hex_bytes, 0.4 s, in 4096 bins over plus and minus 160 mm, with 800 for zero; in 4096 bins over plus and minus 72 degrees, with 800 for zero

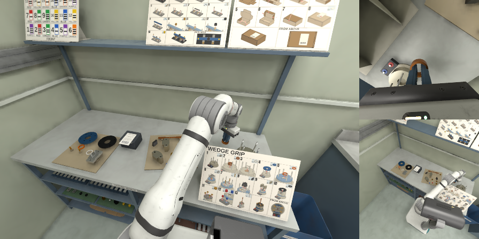R 282 608 624, 0 100 0, -59 0 81, 9. Base. Head -77 36. Camera 780, 0 59 81, 100 0 0

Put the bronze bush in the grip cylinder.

7FD7FD801800800800E074BD7F17D5800800
